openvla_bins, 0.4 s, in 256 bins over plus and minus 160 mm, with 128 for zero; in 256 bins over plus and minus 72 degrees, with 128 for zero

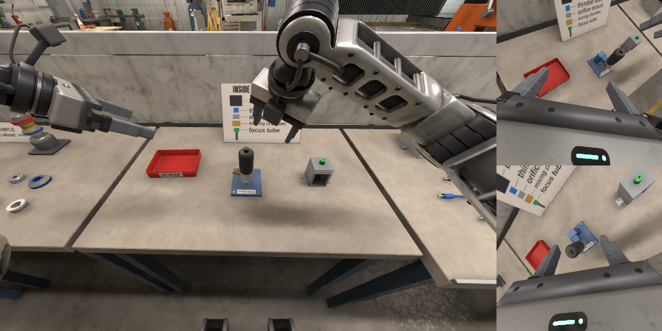R 58 -87 388, -5 34 94, 85 51 -14, 75. L -242 -93 355, 51 10 85, 72 49 -49, 110. Base. Head 0 45. Camera 452, 0 -71 -71

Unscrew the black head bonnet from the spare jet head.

97 134 139 100 164 180 153 128 128 128 128 128 128 255 128 128 128 128 128
